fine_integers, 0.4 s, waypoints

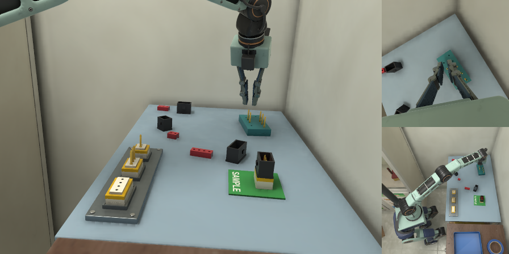R 766 257 88, 27 36 -89, 81 -59 1, 14. Base. Camera 306 -566 301, 31 90 -32, 95 -31 4
76602,25718,8754,-25565,-13012,-6227,1399,0,0,0

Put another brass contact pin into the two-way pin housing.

76582,25657,5503,-25563,-13015,-6230,1348,-10,-10,0
